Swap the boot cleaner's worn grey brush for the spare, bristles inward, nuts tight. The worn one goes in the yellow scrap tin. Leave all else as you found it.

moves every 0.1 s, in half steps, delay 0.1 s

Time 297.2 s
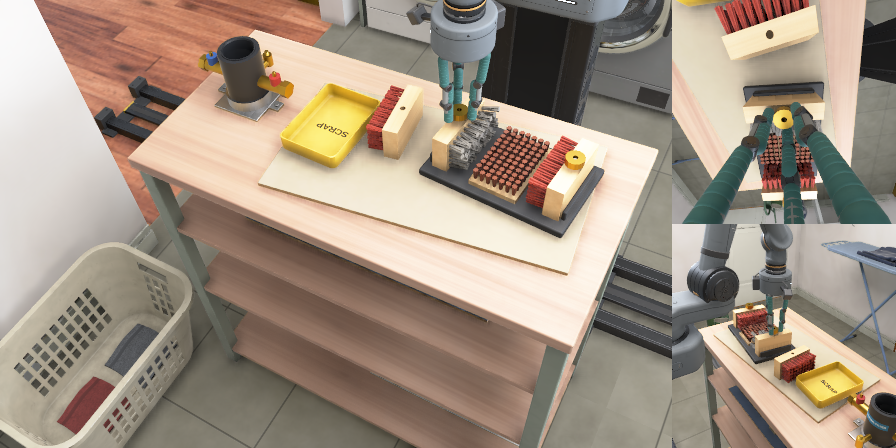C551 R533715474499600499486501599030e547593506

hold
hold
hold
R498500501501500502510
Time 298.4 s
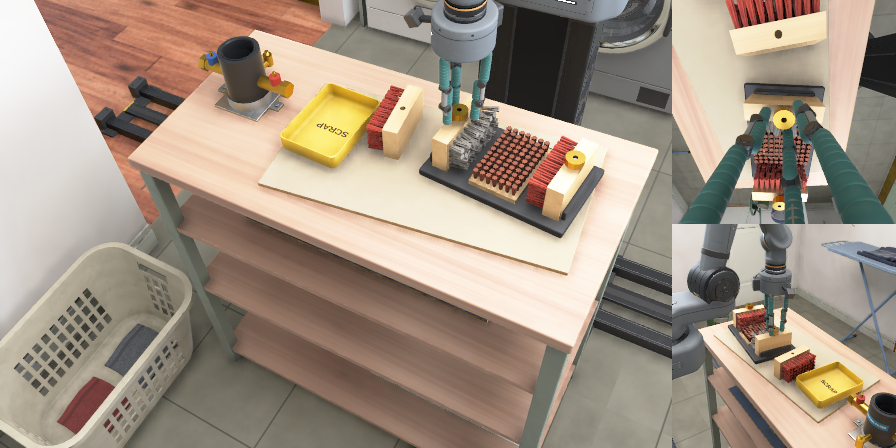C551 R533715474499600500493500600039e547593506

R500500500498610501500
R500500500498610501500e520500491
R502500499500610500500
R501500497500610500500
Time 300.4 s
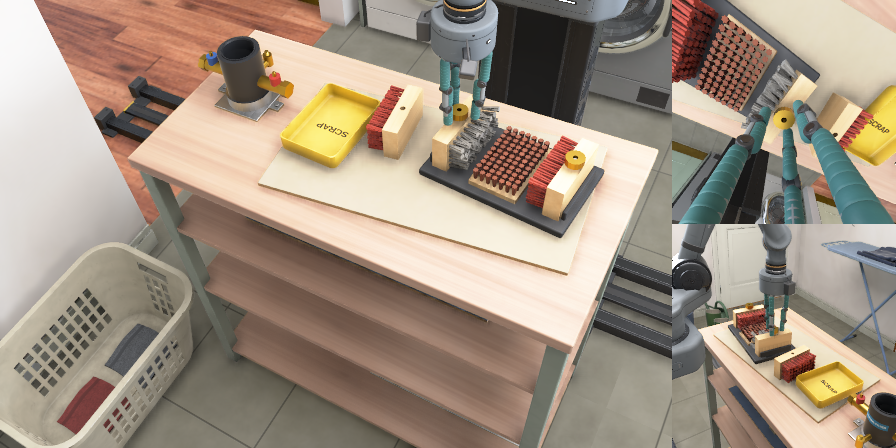C551 R533714474499600500418499443039e560595500

R498500501500594500500
R500500500501574502486
R500500500501538502500
hold
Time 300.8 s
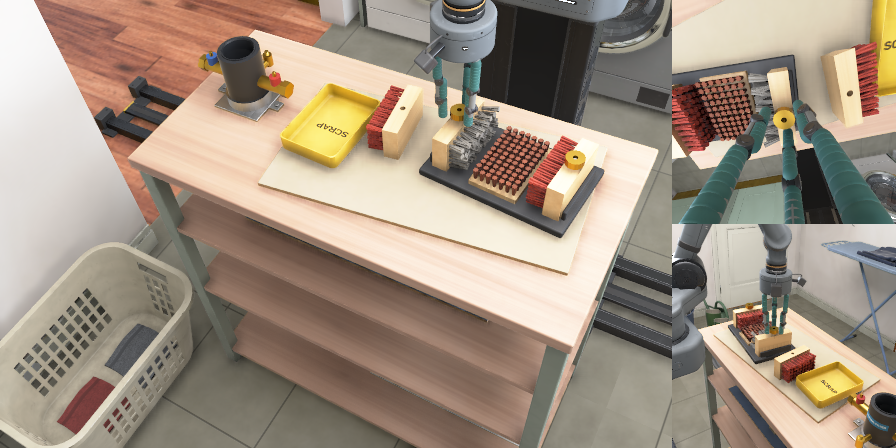C551 R533715474499600500400499509038e562596500

hold
hold
hold
R500500500500486500500
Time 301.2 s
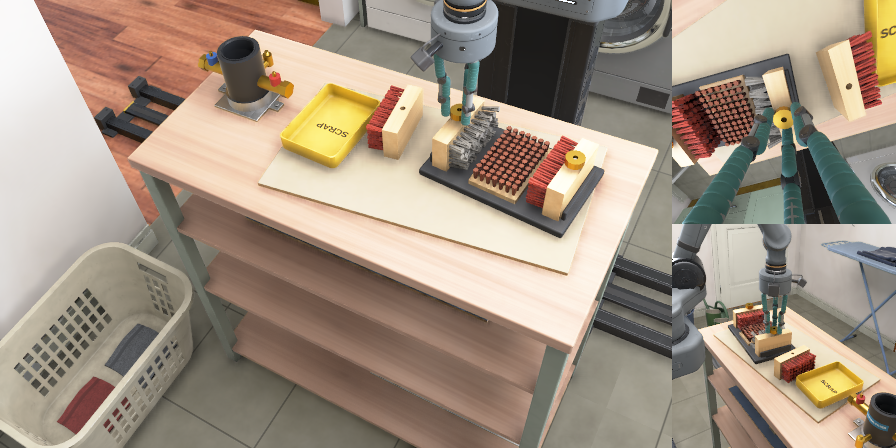C551 R533715474499600500401499514030e562596500

R500500500500454500500
R500500500500424500500
R500500500500404500500
R500500500500394500500
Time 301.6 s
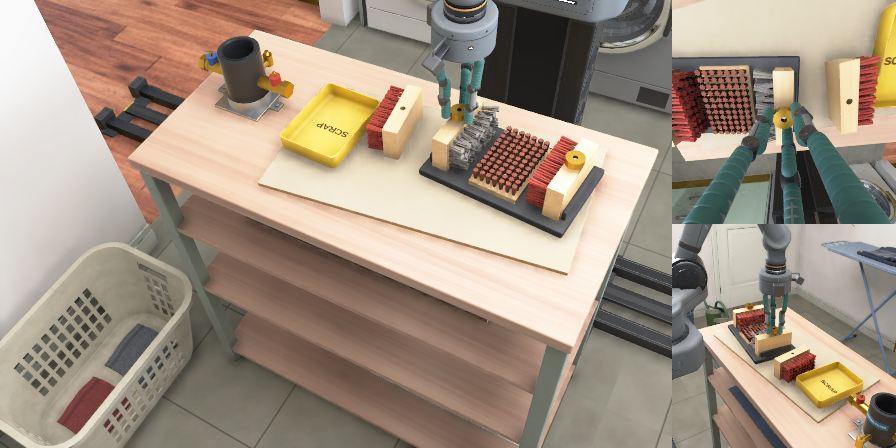C551 R533715474499600500402499482030e561595500

R500500500500390500500
R500500500502390499500
R500498500502390499500
R500498500500390500500
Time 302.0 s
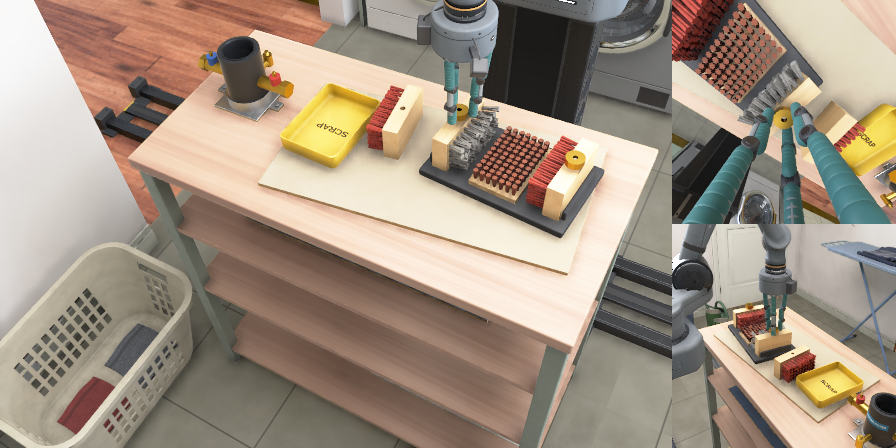C551 R533714474499600500446499416030e560594500

R500498500500390500500
R500498500502390499500
R500498500502390499500
R500498500502390499500
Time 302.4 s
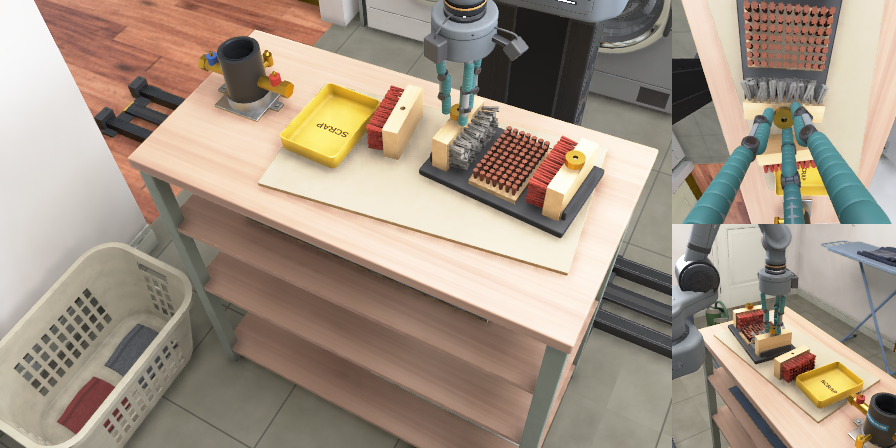C551 R533714474499600500526500404030e557593501

R500500500500390500500
R500500500500390500500
R500500500502388499500
R500500500502390499500e494500502
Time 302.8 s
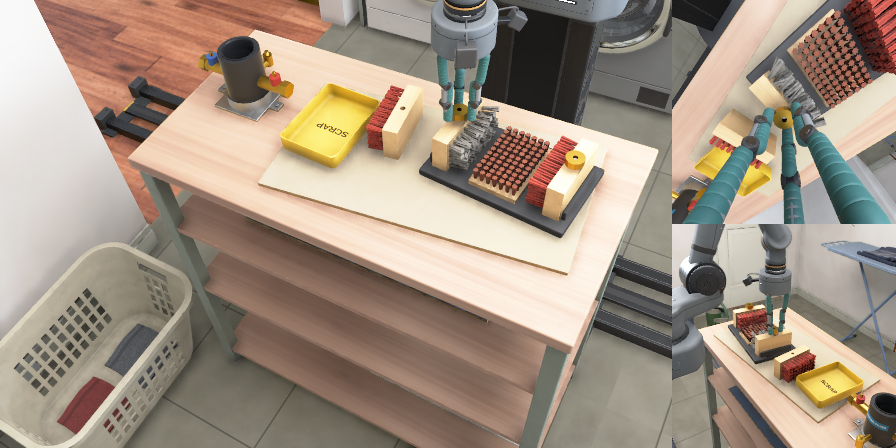C551 R533714474499600499589501455030e555593502

R500500500502390499500
R500498500501390502500
R500498500500388500500
R500498500502390499500
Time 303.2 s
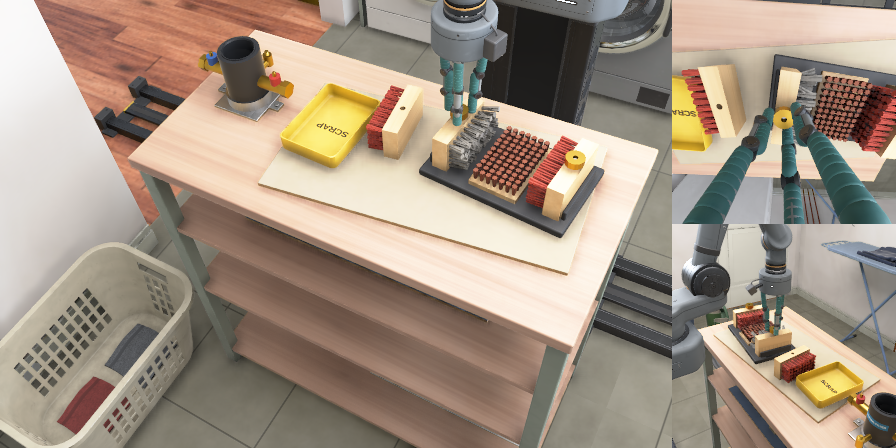C551 R533714474499600499593501536030e553593504

R500498500503390501500
R500496500500390500500
R498496501500388500500
R498496501500394500500
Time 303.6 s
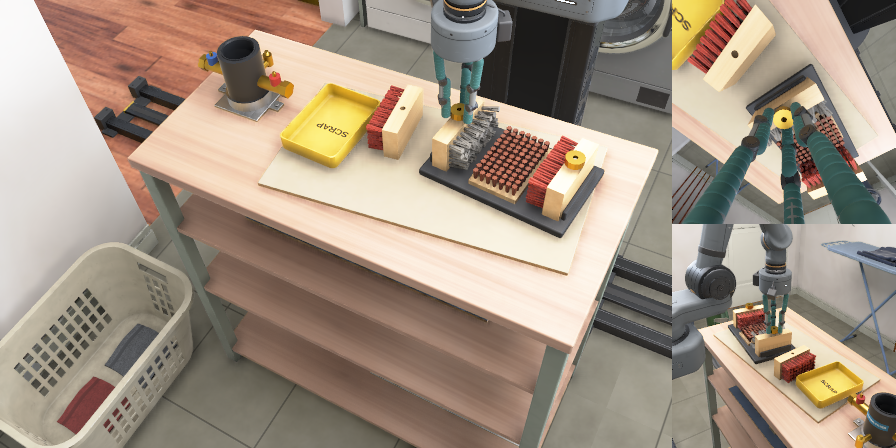C551 R533714474499600500536501593030e549593505

R498496501500406500500
R498496501501426502500
R498496501501462502500
hold
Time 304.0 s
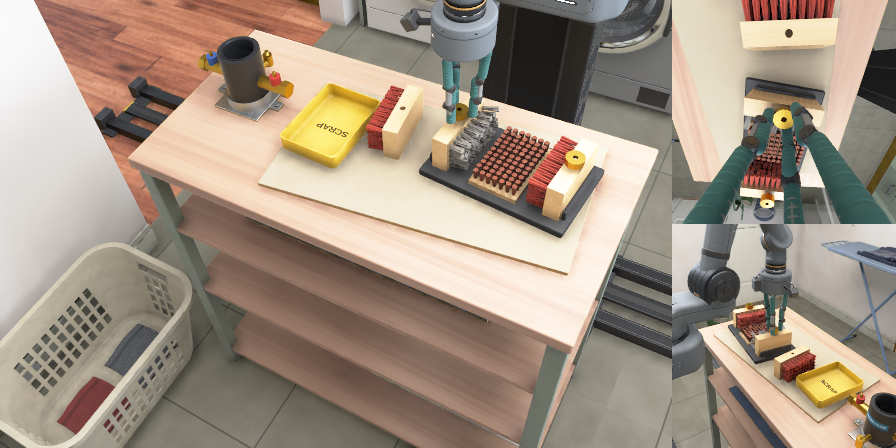C551 R533714474499600499467500594030e547593507

R498496501500500500500
hold
hold
R500500500500500500500
hold
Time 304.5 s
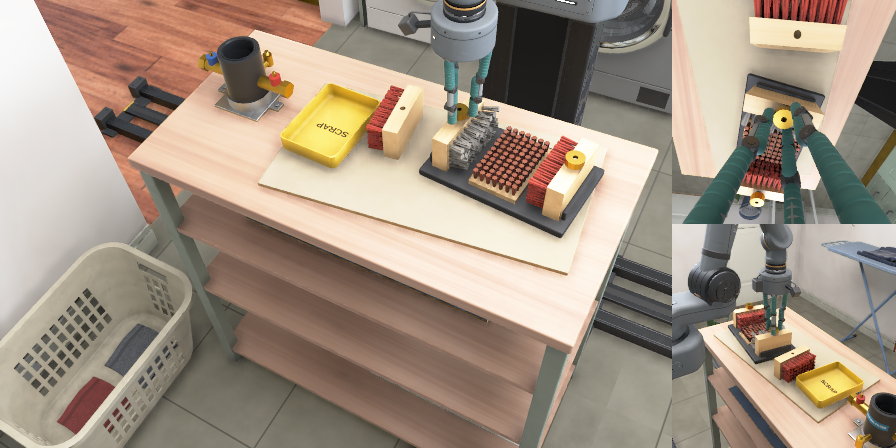C551 R533714474499600499462500593030e546593507

hold
hold
R500500500500500500510
R500500500500500500509
hold
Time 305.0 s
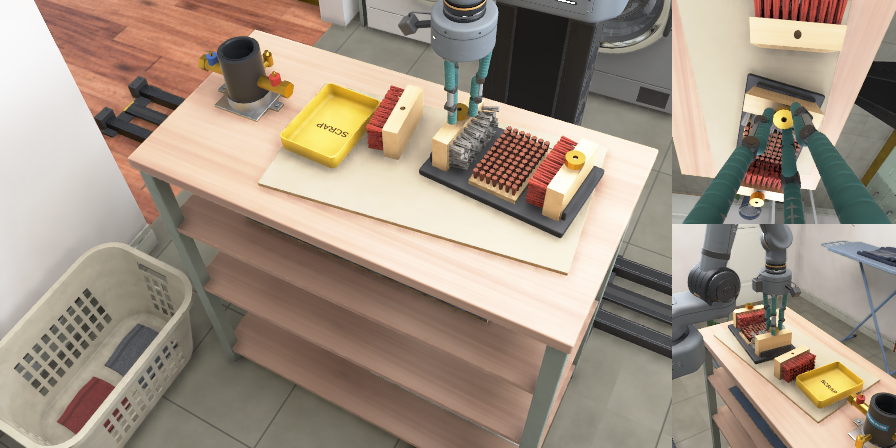C551 R533714474499600499462500593030e546593507

hold
R501500502500508500500
R498498501500540500500
R499496498500572500500
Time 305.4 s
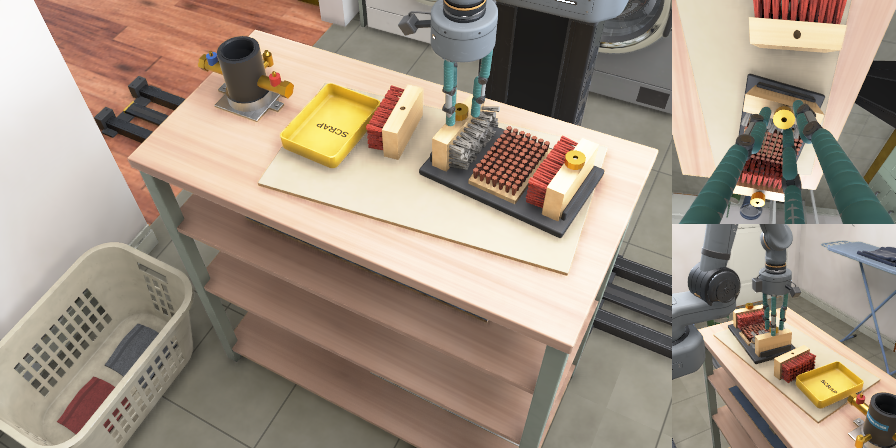C551 R533714474499600499464500593039e546593507

R500496500500594500500
R500500500500604500500
R500502500500610500500
R500500500501610502500
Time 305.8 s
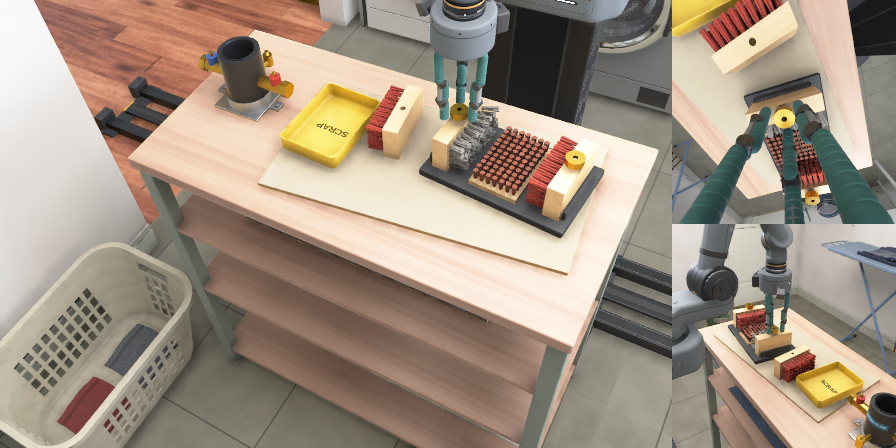C551 R533714474499600499529501596039e549593506

R500500500501610502500
R502500499500610500500
R500500500500610500500
R500500500500610500500
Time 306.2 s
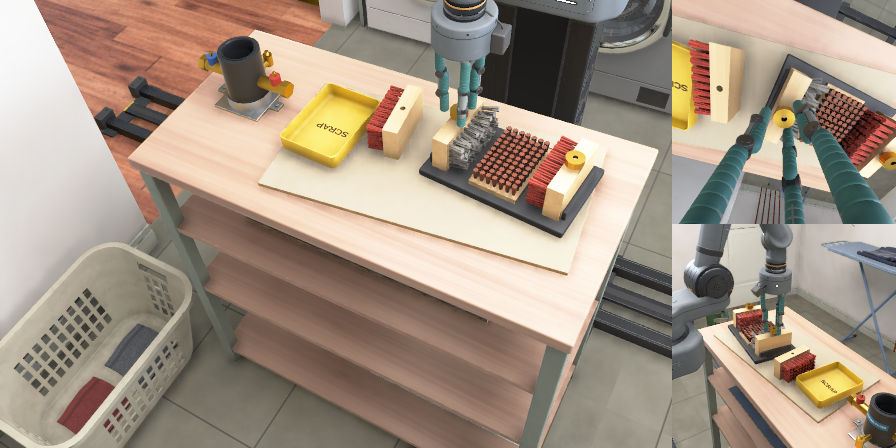C551 R533714474499600500591501542039e552593504

R500500500498610501500
R500500500499610503500
R500500500501610502500
R501500497500610500500
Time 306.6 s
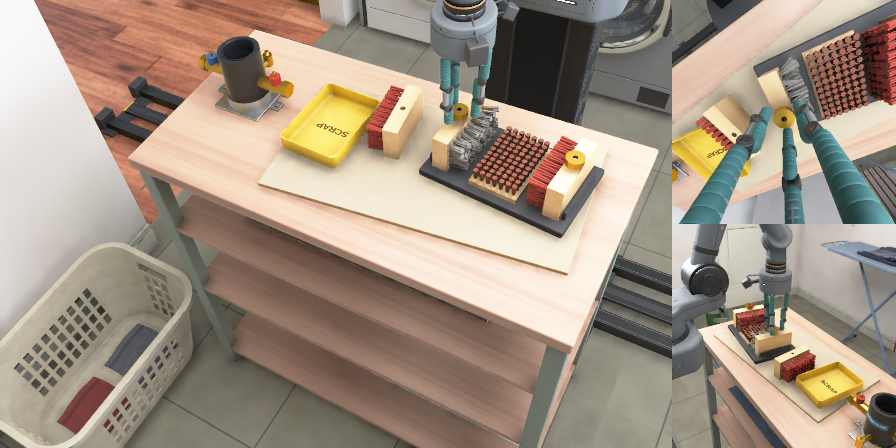C551 R533714474499600500592501461039e554593503

R502500499500610500500
R500500500500610500500
R500500500500610500500
R500502500501610502500
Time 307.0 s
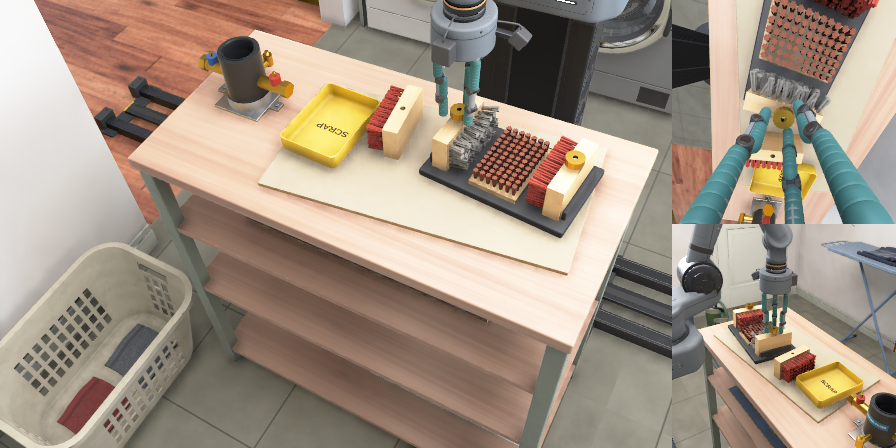C551 R533714474500600500532500405039e557593502

R500500500499610503500
R500500500499610503500
R500500500500610500500
R500500500500610500500
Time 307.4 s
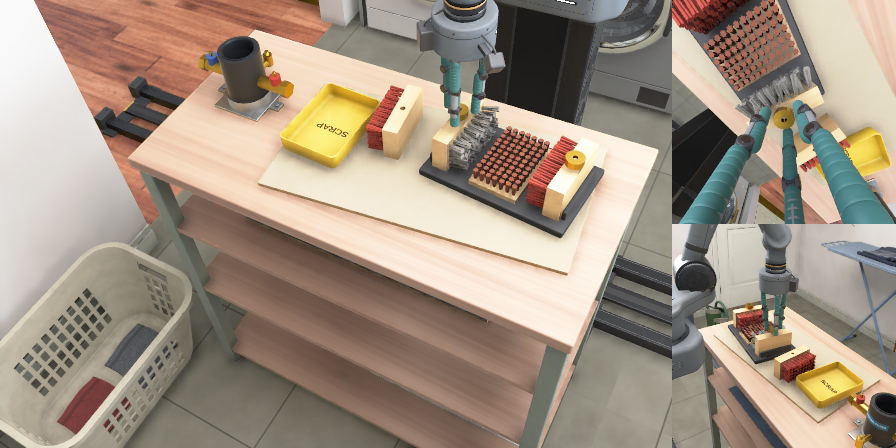C551 R533714474499600500452499412039e559594501

R500500500500610500500
R500500500500608500500
R500500500501598502500
R500500500501580502486
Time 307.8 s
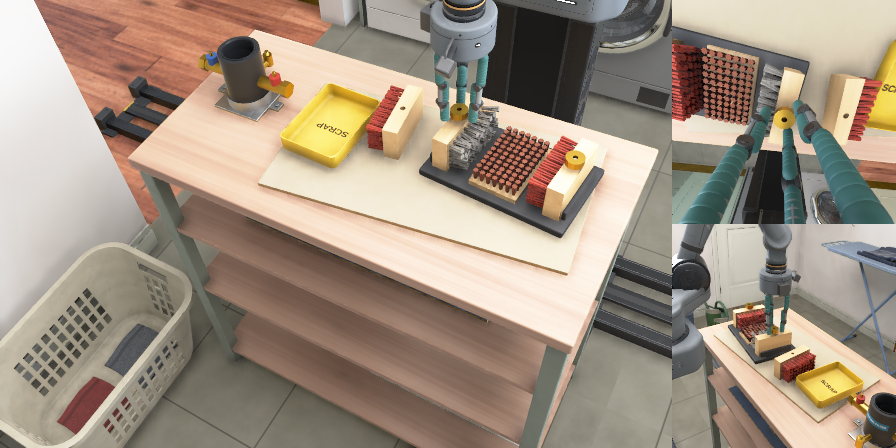C551 R533714474500600500403500477039e561595500

R500500500500546500500
hold
hold
hold
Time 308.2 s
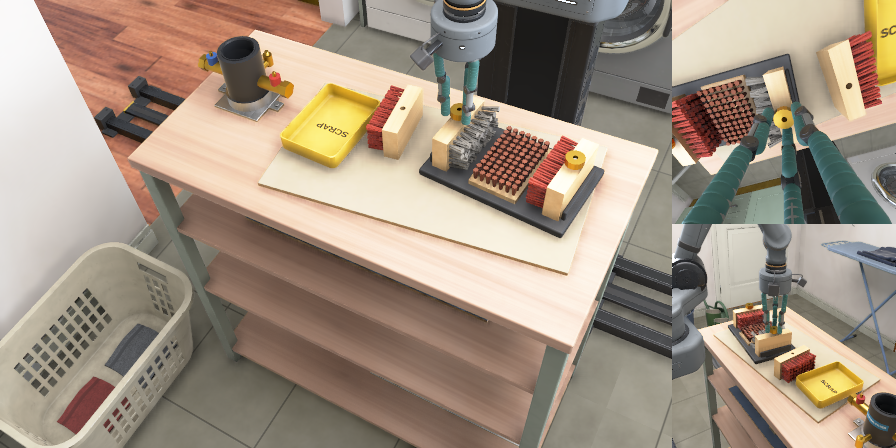C551 R533714474499600500401500515031e562595500

hold
R502500499500492500500
R502500499500462500500
R502500499500428500500
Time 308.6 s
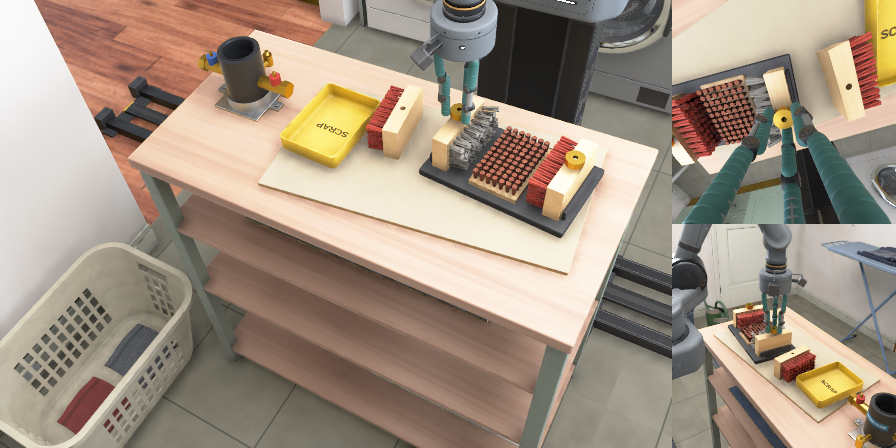C551 R533714474499600500401499512030e562595500

R500500500500406500500
R500500500500394500500
R500500500500392500500
R500500500500390500500
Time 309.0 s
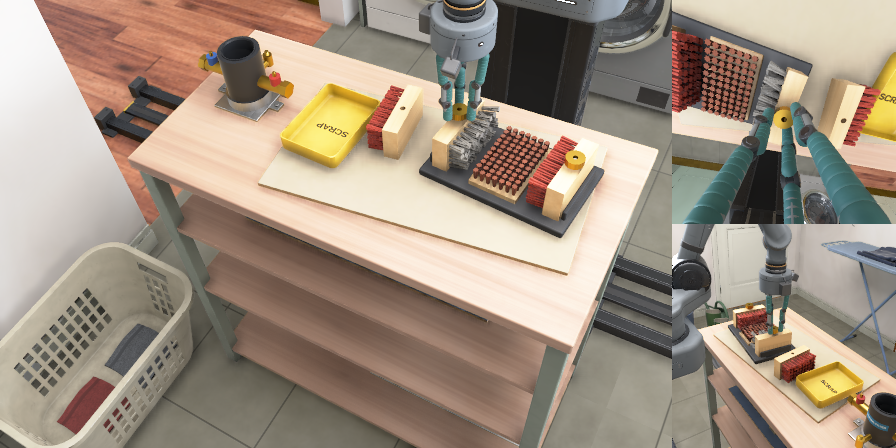C551 R533714474499600500414499449030e560595500

R500500500500390500500
R500500500500390500500
R500500500500388500500
R500500500500390500500
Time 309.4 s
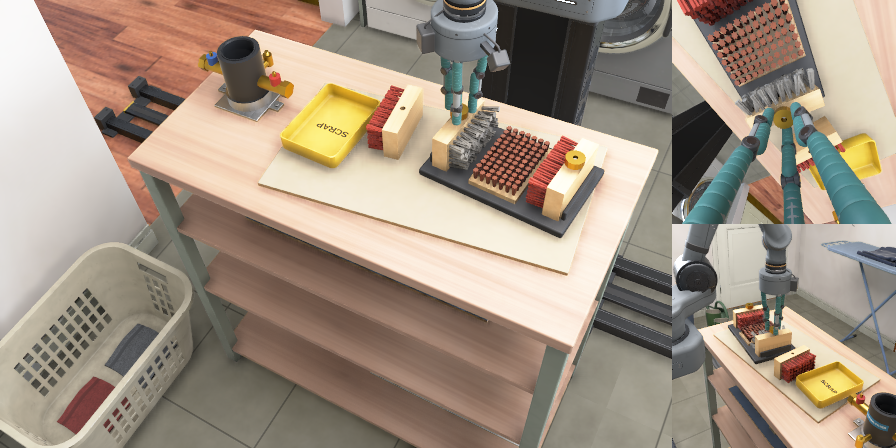C551 R533714474499600500480499402030e558594501

R500500500500390500500
R500500500500390500500
R500500500500390500500e496500500
R500500500500388500500
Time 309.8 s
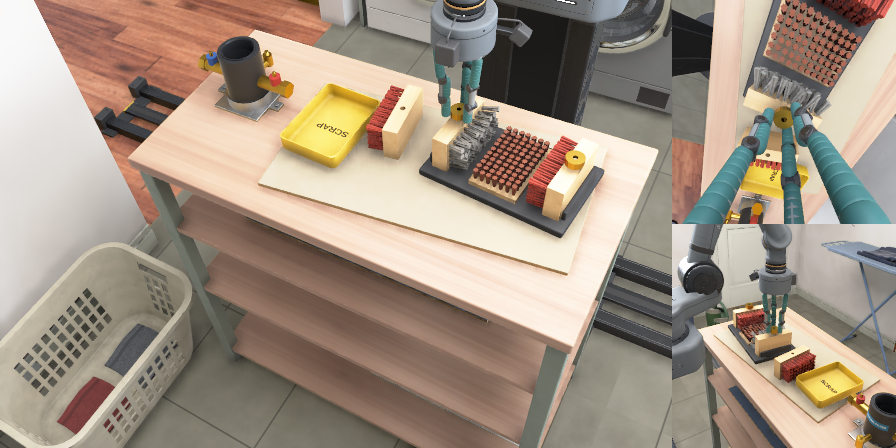C551 R533714474499600499560500420030e556593502

R500500500501388502500
R500500500502390499500
R500500500502390499500
R500500500500390500500
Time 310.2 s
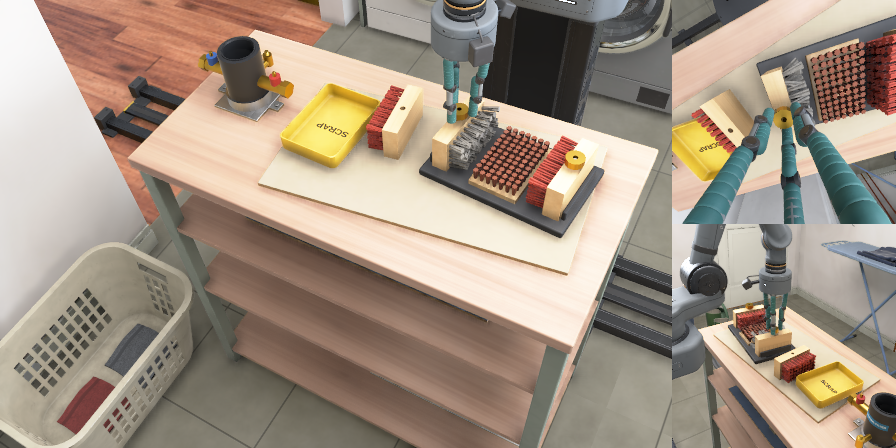C551 R533714474499600500600501491030e554593503

R500500500500390500500
R500500500501390502500
R500498500501390502500
R500498500502390499500
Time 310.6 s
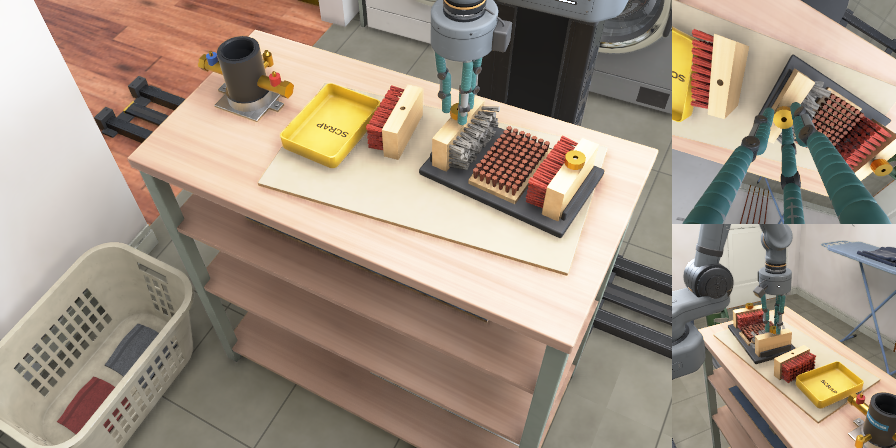C551 R533714474499600499573501568030e551592505

R498498501502390499500
R498498501500392500500
R500498500500402500500
R500498500500422500500
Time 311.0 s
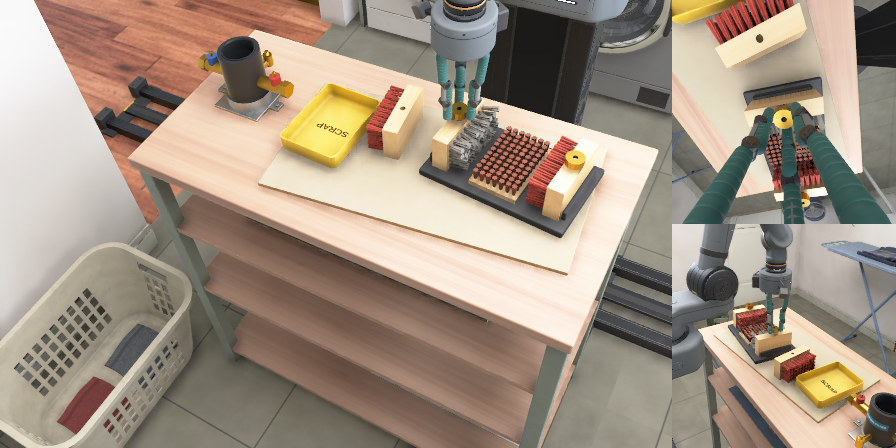C551 R533714474499600500499500600030e548592506

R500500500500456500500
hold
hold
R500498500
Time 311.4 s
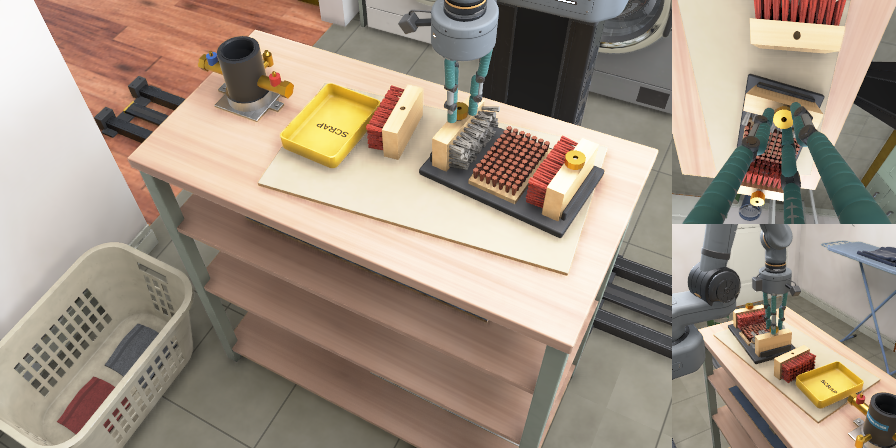C551 R533714474499600500462500593030e547592507

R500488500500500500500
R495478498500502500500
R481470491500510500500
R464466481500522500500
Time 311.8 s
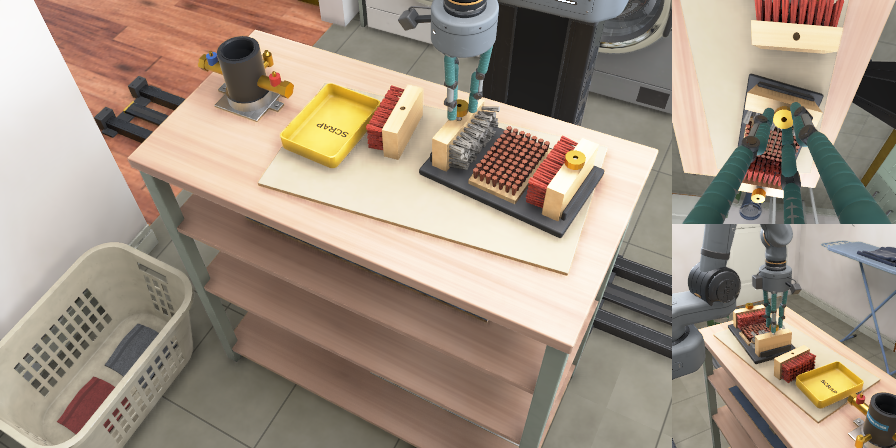C551 R533711474499600500463500593030e547592509

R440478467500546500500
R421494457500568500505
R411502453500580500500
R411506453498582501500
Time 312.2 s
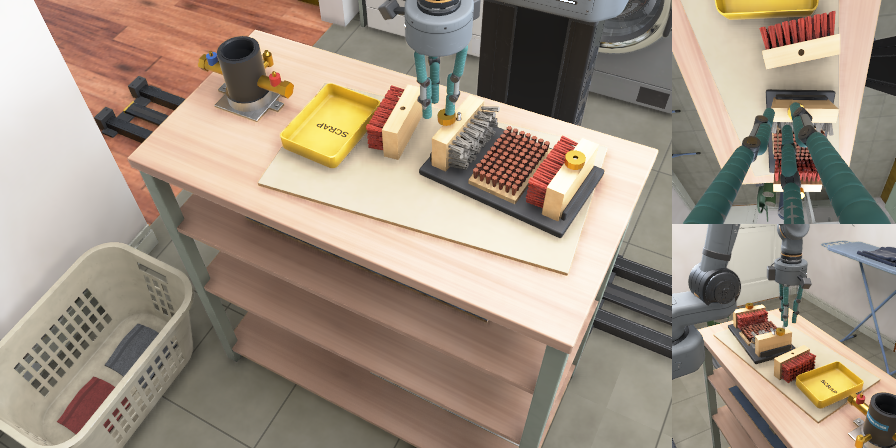C551 R520706467499600500495500600026e542593506

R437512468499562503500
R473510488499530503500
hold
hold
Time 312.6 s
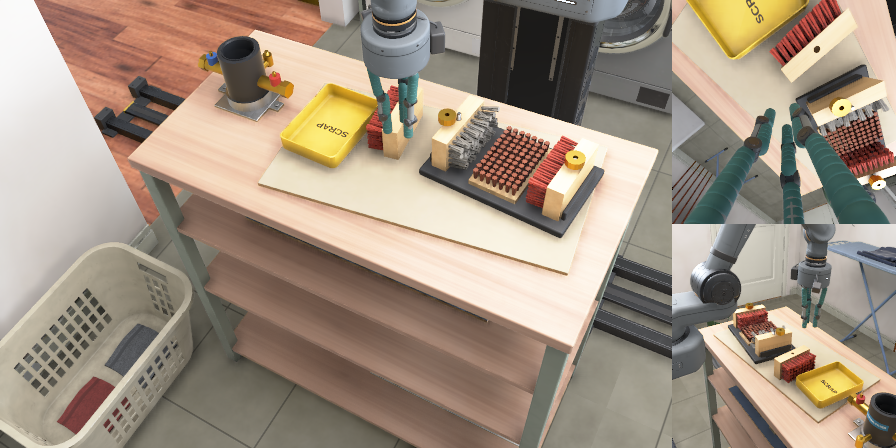C551 R507708461500600501539499592026e534598499

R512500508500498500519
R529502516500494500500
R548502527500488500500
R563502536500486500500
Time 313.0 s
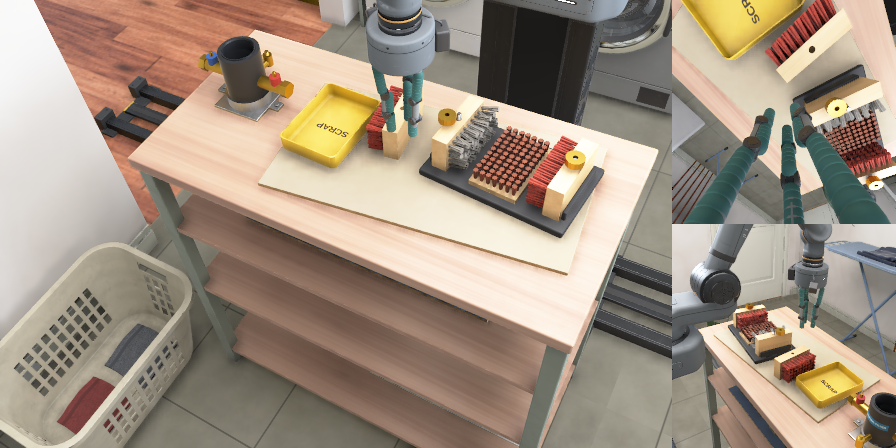C551 R510708463500600500537500593031e536597500

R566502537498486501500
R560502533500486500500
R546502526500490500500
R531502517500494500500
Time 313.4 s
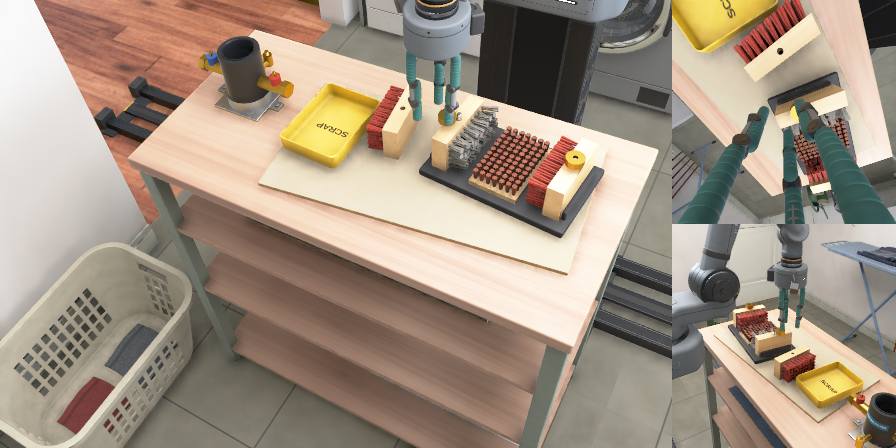C551 R523709470499600499527501596045e544593507

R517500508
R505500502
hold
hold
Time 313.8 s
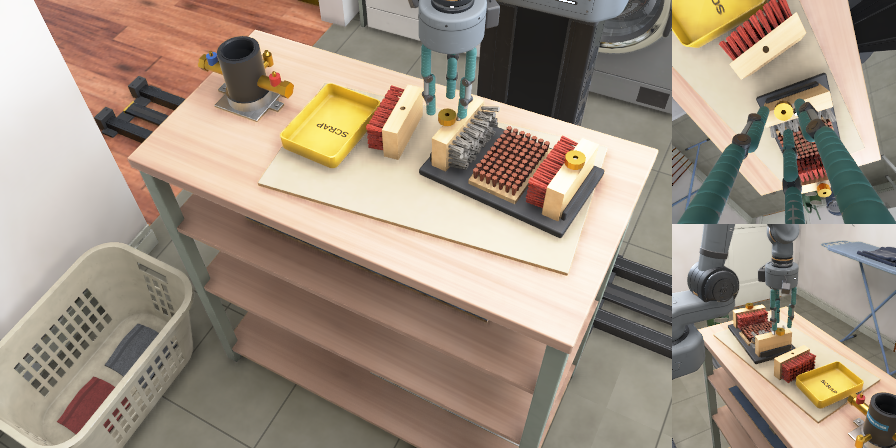C551 R528709472498600499524502597045e547592509

R500512500502500499497
R500526500
R500530500
R500526500
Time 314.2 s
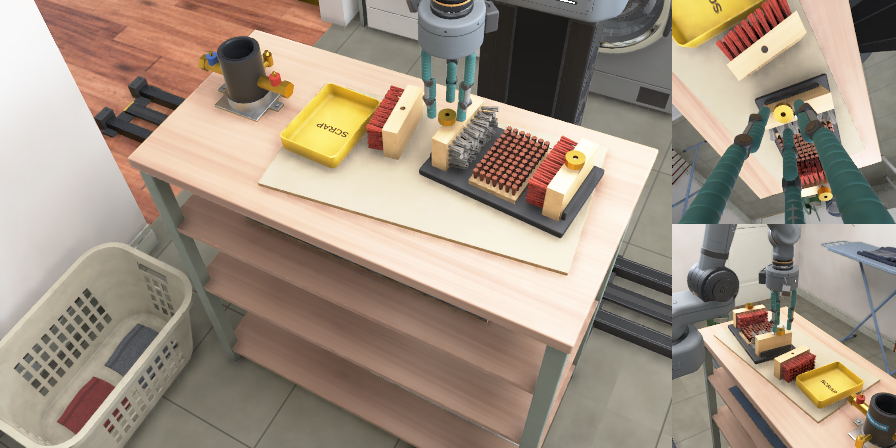C551 R528712472499600500524500597042e546593506

R503516501
R502504499
hold
R498500501498500501481
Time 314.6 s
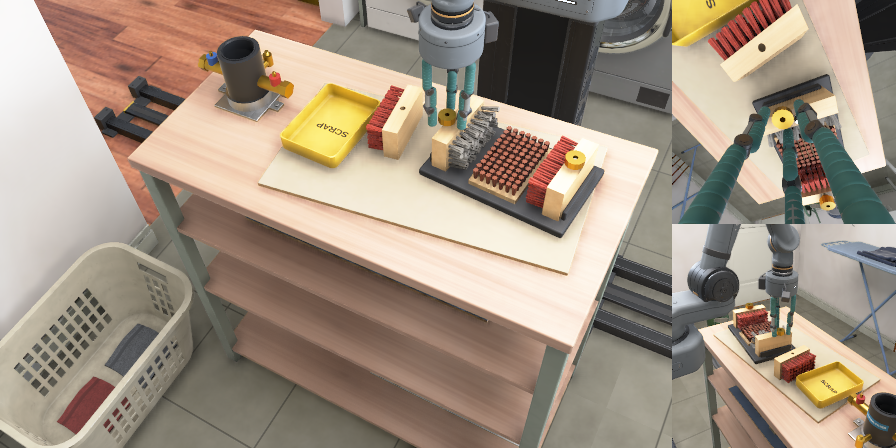C551 R528716472499600500524500597042e545594503

R498500501
R500500500500500500500
hold
hold
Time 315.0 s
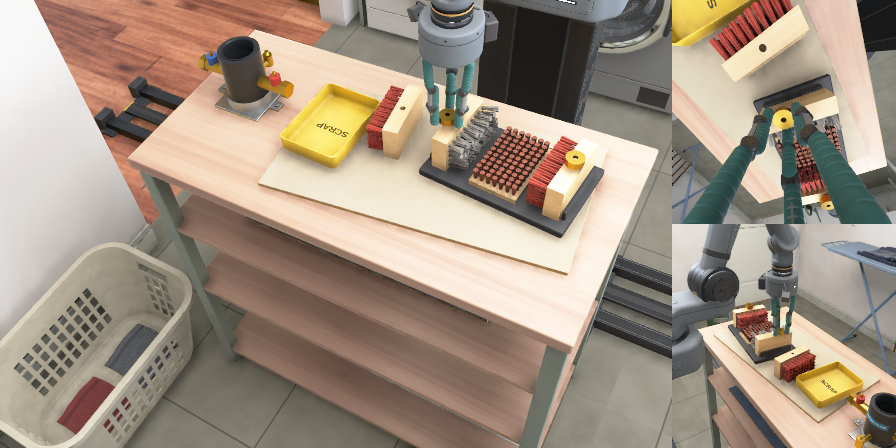C551 R528715472499600499524501597030e545594503

hold
hold
hold
R500488500
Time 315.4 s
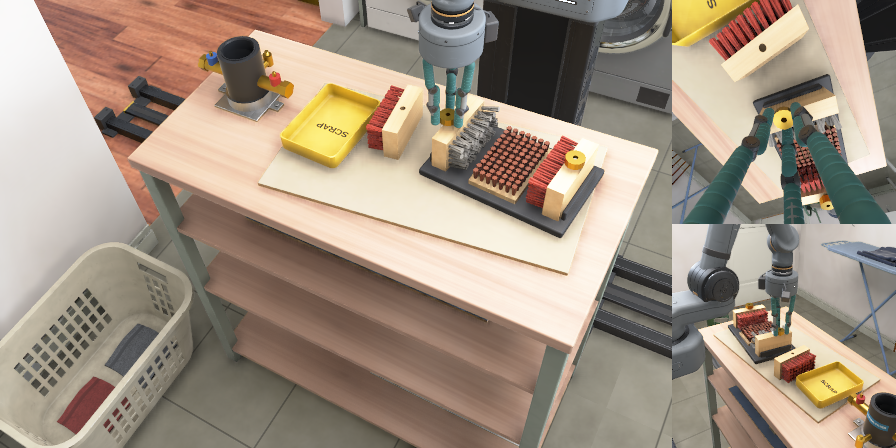C551 R528715472499600499524501597030e545594503

R497476497500502500500
R483462490500512500500
R464456481500526500500
R435470465500546500500
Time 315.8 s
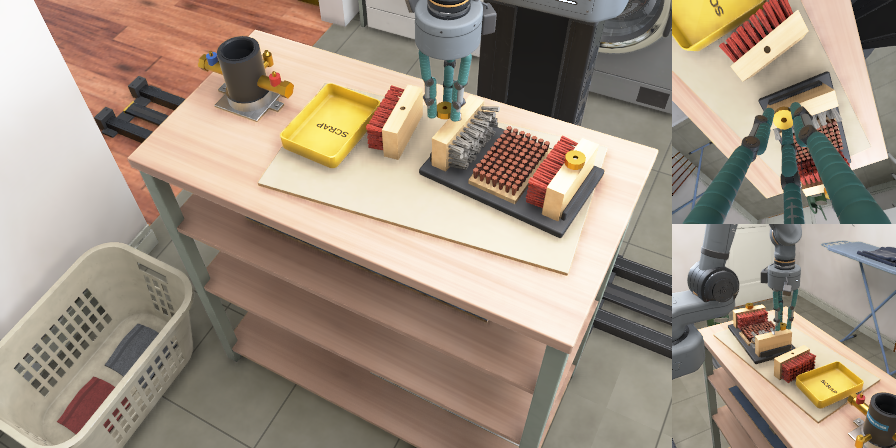C551 R525709471499600499531501595030e546593507

R412492452500564500500
R406514448500572500500
R415532453498572501500
R441562469496572502500
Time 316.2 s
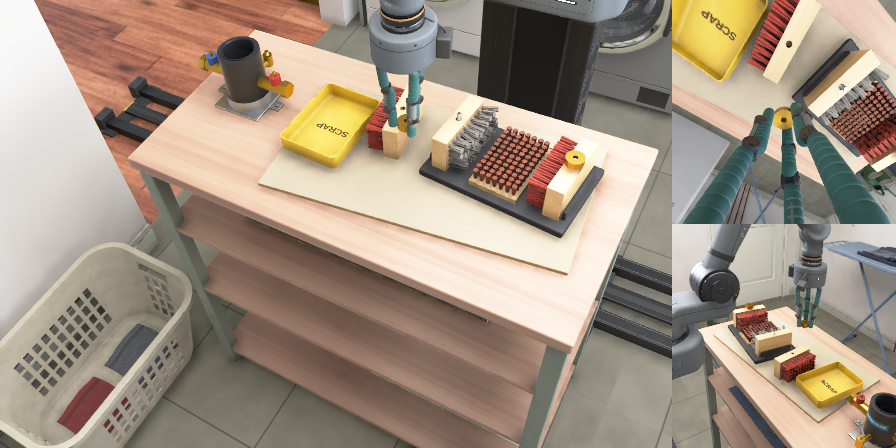C551 R507709461500600501571500570030e536597500

R469588483497566503500
R488594492497546503500
R498586496499524503500
R502564499
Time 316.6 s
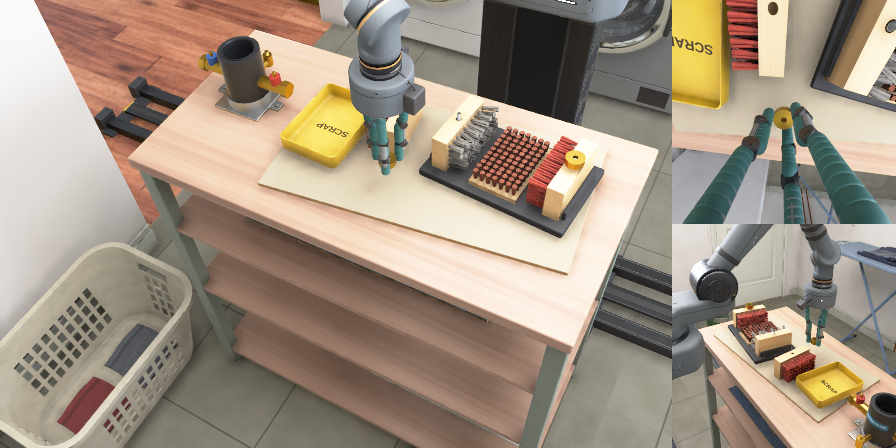C551 R500727458499600500593501536030e526606488

R503544501
R501528502
R501520502
R501512502
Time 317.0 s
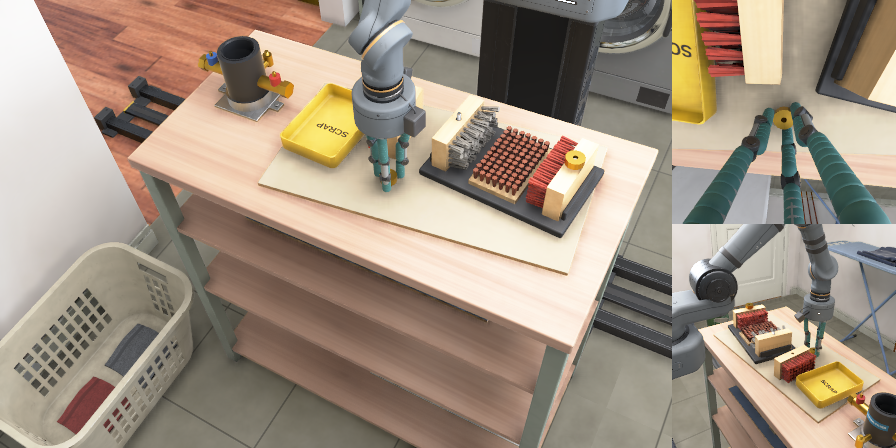C551 R500736458499600500594501534030e522612483

hold
hold
R500500500
hold
